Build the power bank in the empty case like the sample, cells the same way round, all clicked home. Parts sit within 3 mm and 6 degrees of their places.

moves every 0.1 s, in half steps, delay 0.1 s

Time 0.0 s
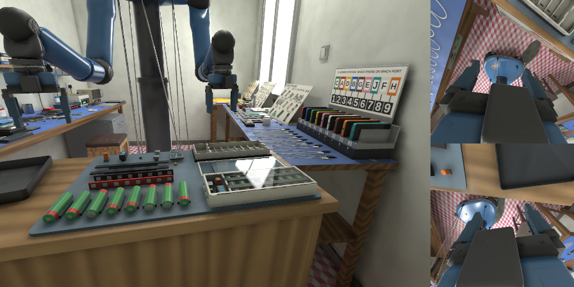C519 R384530381500600500413500451094e385495457 L506530434500600500413500451094e487494508

hold
R500494500 L500494500
R500480500e500482500 L500480500e500482500
R500468500e501466502 L500468500e500466500
R498466501e499462503 L500466500e499462503
R499478503e499474503 L499478503e499474503
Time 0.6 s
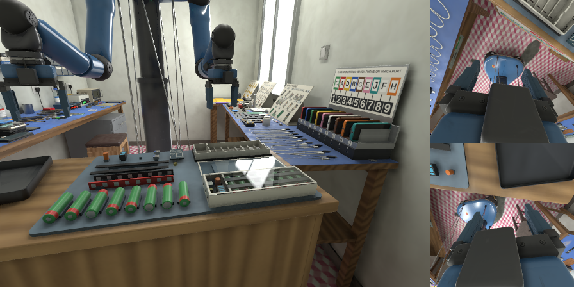C519 R384525381500600500413500451094e385491457 L506525433500600500413500451094e487490508

hold
hold
hold
hold
R500498500 L500498500
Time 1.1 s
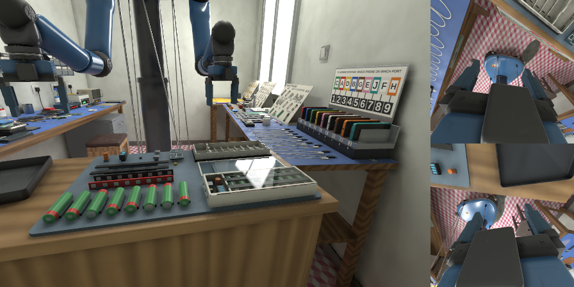C519 R384523381500600500413500451094e385488458 L506523434500600500413500451094e487487508

hold
B504500500
B509500500
B514500501
B518499501
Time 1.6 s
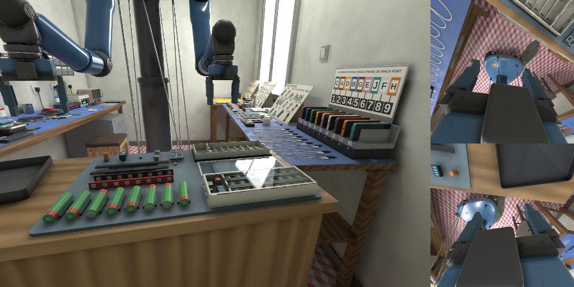C519 R385522379500600500413500451094e386488456 L507522432500600500413500451094e488487506

B523499501
B526499501
B529500501
B531500501
B533499501
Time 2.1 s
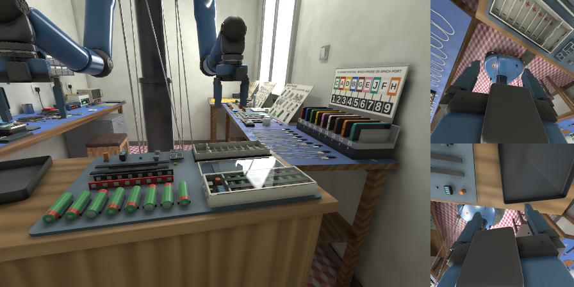C519 R392523366500600500413500451094e392488444 L514523419500600500413500451094e494487495

B534499501
B535499501
B534499501
B533499501
B531500501
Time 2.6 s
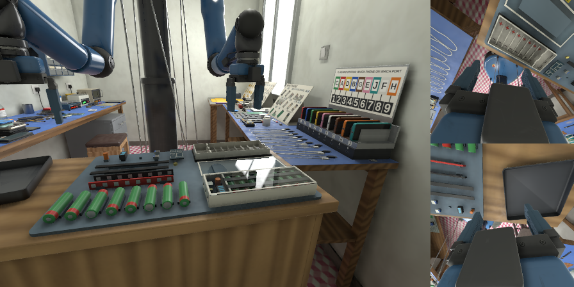C519 R402523349500600500413500450094e401488428 L524523403500600500413500450094e503487479

B528500501
B524499501
B521499501
B517500501
B511500500
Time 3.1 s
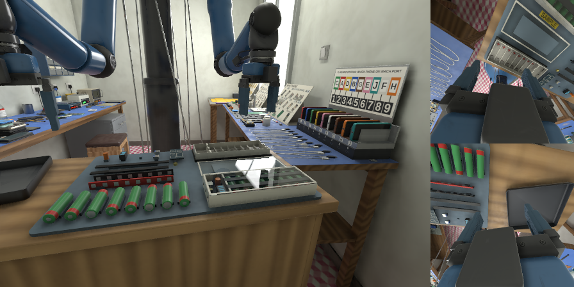C519 R409523337500600500413500450094e408488414 L531523391500600500413500450094e510487466

B506500500
hold
hold
hold
hold
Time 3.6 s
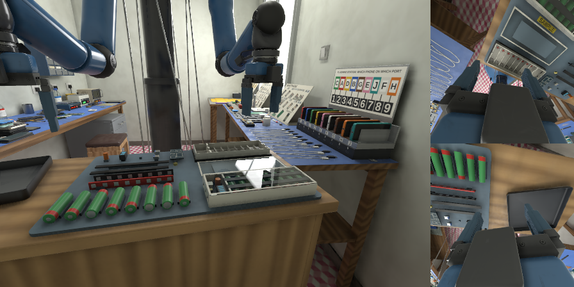C519 R411523335500600500413500450094e410488412 L532523389500600500413500450094e512487463

hold
R520502515497502499460 L521502513500494500500
R539504536493506497460 L544504530497486499500
R558506555491510494460 L562506550494480499500
R573510569488512493500 L572504565494476499500
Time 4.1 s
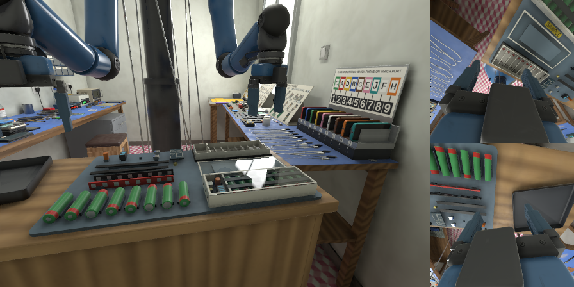C519 R416524340501600497412500453087e411490417 L538523393501600499417500444094e513488466

R576516574488512493466 L575504572496474498500
R575520572488510493500 L571504573495474496500
R576524570488510493500 L562504574495474496500
R575526568488512493500 L557502575497474495500
R575528568488512493500 L552500578497474495500
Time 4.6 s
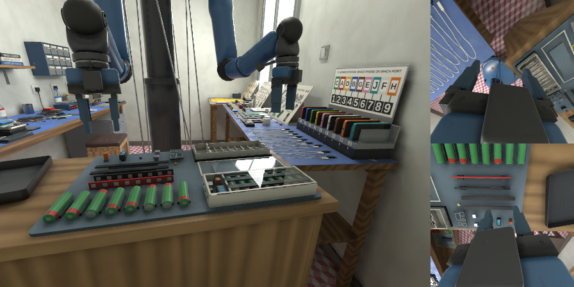C519 R437529360506599485407500463046e411493440 L557525414503600494433498426094e514491479

R575530568488512493500 L546500580498474497500
R576530570488512496500 L541498583498474497500
R576532570488512496500 L537496584497474495500
R575534568487512494500 L530496584497474495500
R572534565487510494500 L523496581497476495500
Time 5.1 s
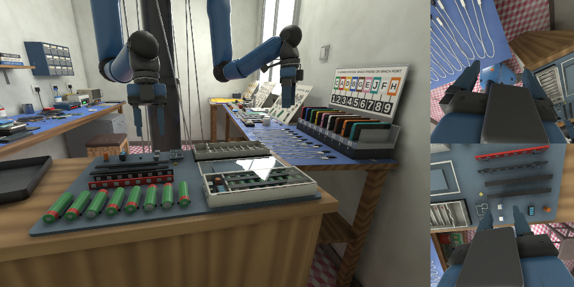C519 R458537379507596472403499474046e401492453 L569524436509599492454496411094e509493491

R558530555491508497500 L516494567498480497500
R543524539493506497500 L511494548501484497500
R525512519 L505498525
R509504506
L500500500500500500500
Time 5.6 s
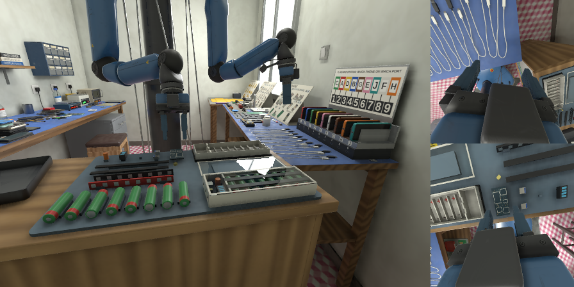C519 R470543390507593465402500480046e396492451 L572523450512599492467496406094e503493497

hold
R500500500
R500510500
R501522502500502500500
R500536500
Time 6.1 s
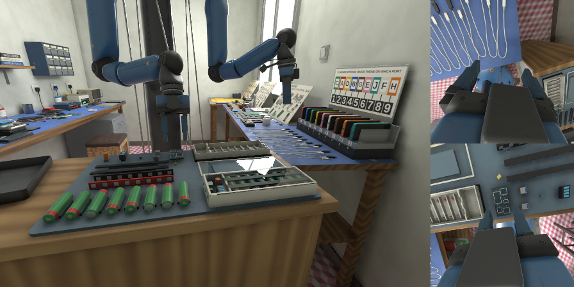C519 R470545390507593465402500480046e397492451 L572523450512599491467496406094e503493497

R500542500
R500530500
R500512500
R500502500
hold
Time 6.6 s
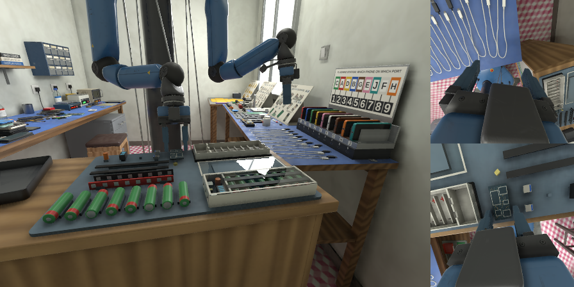C519 R470552390507593465402500481046e397492450 L572523450512599491467496406094e503493497

R500500500499500498477
hold
hold
R500500500
hold
hold
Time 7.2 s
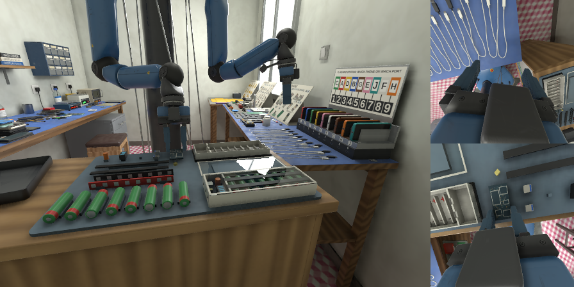C519 R470552390507593465402500481036e396492451 L572523450512599491467496406094e503493497

hold
hold
R501492502
R501482502503500501500
R508472502509500503500
R518462505517500503500
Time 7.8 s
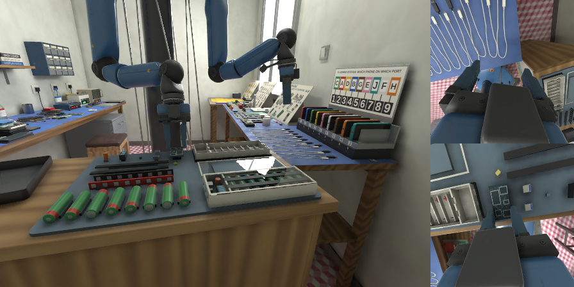C519 R470550390507594466402500481036e397492451 L572523450512599491467496406094e503493497

R530454509522500504500
R540452509528500505500
R552468513531500506500
R560488518529498507500
R553500515523498506500
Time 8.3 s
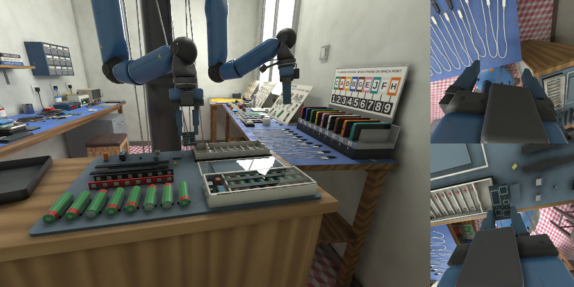C519 R481540393503599489402500481036e410493443 L572523450512599491467496406094e503493497

R539504512518500502500
R520502508510502501500
R504500502
hold
hold
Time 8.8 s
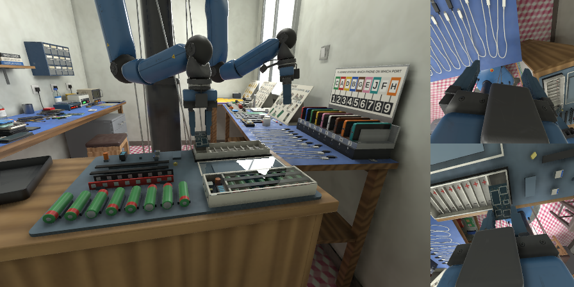C519 R488540395500600500402500481036e420493436 L572523450512599491467496406094e503493497

R500510500500498500500
R501518502500496500500
R498514501
R496506501
R498506497
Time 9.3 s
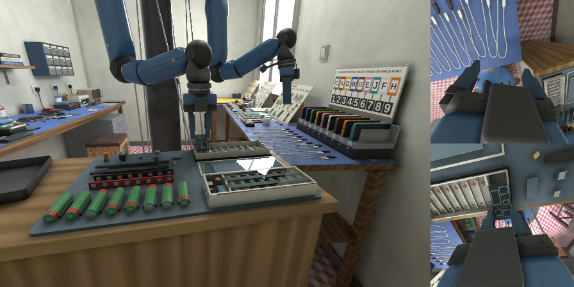C519 R488543395500600500402500479036e420493437 L572523450512599491467496406094e503493497

R501510490
R504518481
R506522477
R505516482
R503506493500500500510
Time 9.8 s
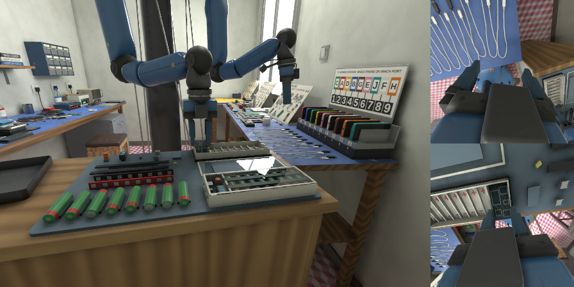C519 R489547391500600500402500479036e421492435 L572523450512599491467496406094e503493497

hold
R500500500
hold
hold
hold
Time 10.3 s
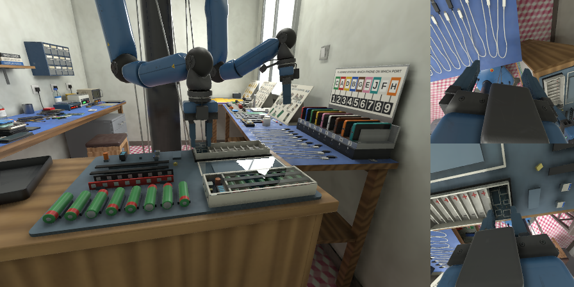C519 R489548391500600500402500479043e422492435 L572523450512599491467496406094e503493497

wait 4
R498498501
hold
hold
hold
R503498483500500500460
R507496467500502500460
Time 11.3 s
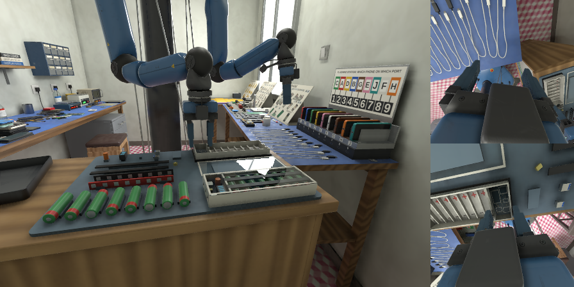C519 R489548391500600500402500479046e422492435 L572523450512599491467496406094e503493497

R505496475500502500460
R503498491500500500462
hold
hold
hold
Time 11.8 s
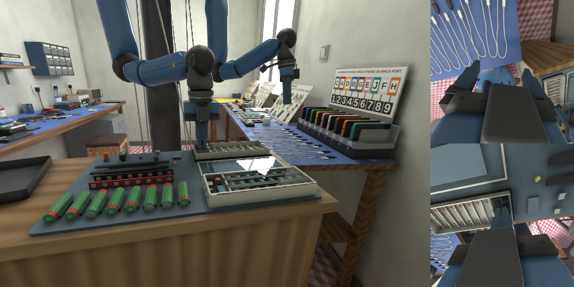C519 R490547386500600501402500480002e425492432 L572523450512599492467496406094e503493497

hold
hold
hold
R500520500
R498536501
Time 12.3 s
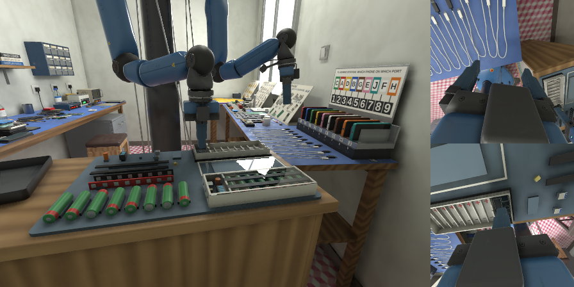C519 R490548386500600500402500480000e424492432 L572523450512599491467496406094e503493497

R498532501
R500522500
R500518500
R500522500
R500522500
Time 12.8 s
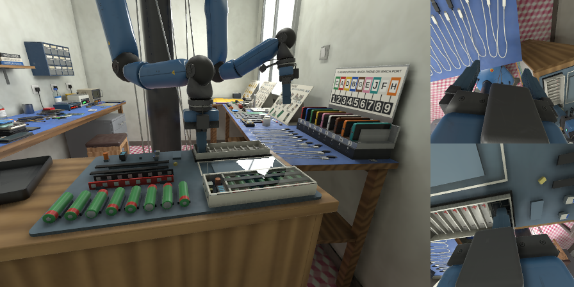C519 R490553386500600500402500480000e425491432 L572523450512599491467496406094e503493497

hold
hold
hold
hold
hold
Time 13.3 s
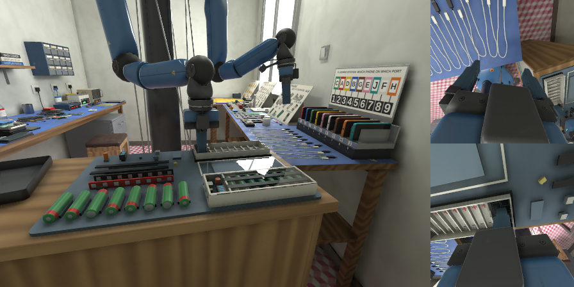C519 R490553386500600500402500480000e425491432 L572523450512599491467496406094e503493497

hold
R500498500
R500474500
R502462499
R497464502500496500521
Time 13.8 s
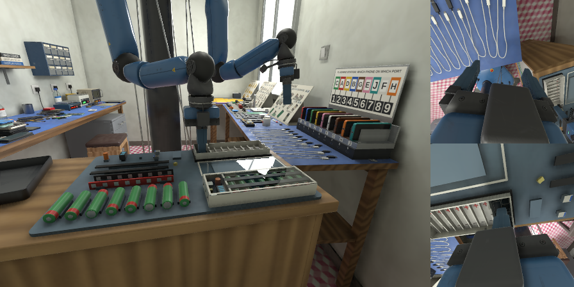C519 R490550386500600500402500480000e424492433 L573523449512599492467496406094e503494497

R483472504499476498500
R469480501499456498500
R457486500500438500500
R450490500500426500500
R447494500498422501500
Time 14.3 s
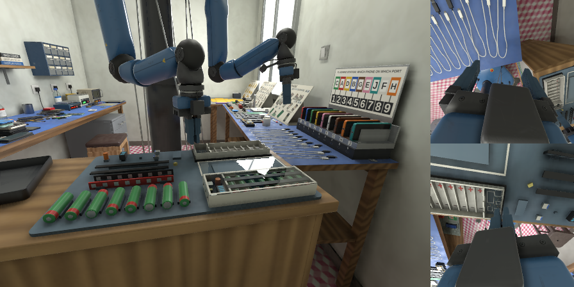C519 R482544387501600500417501444014e420493435 L572523450512599491467496406094e503493497

R445498501498422501500
R443500502501422502500
R443502502500422500500
R445504501498422501500
R447508500498424501500
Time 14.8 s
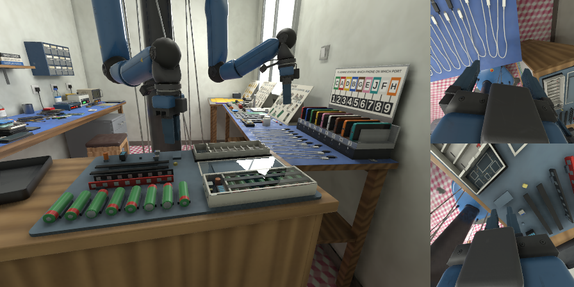C519 R467543387501600500477501403021e411493442 L572523450512599491467496406094e503493497

R457508500500436500500
R467508501500454500500
R483504500498474501500
hold
R500500500
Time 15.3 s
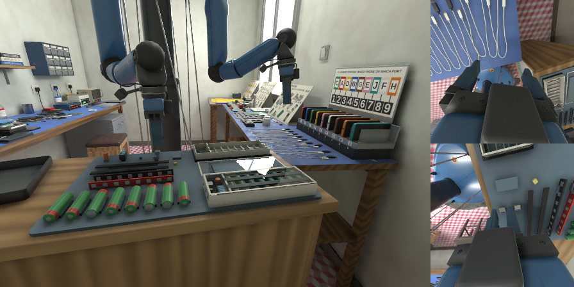C519 R458545387501600500521500402021e406493448 L572523450512599491467496406094e503493497

hold
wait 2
R501510502501502502500
R499522503
R499526503
R501526502
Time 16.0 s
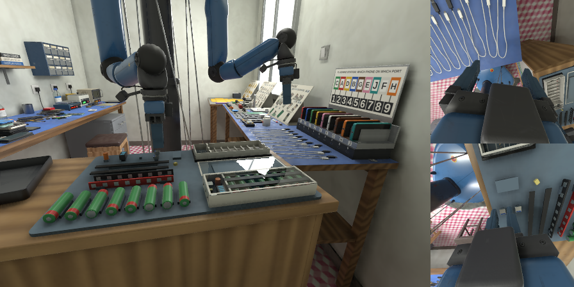C519 R458548387500600500520500402021e406493447 L572523450512599491467496406094e503493497

R500518500
R500508500
R500502500
hold
R500500500500500500479
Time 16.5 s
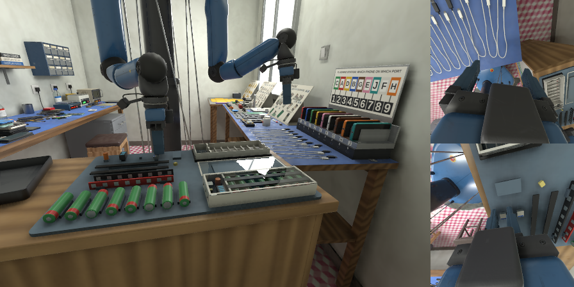C519 R458552387499600500520500402021e406493448 L572523450512599491467496406094e503493497

hold
hold
R500500500
hold
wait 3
R500492500
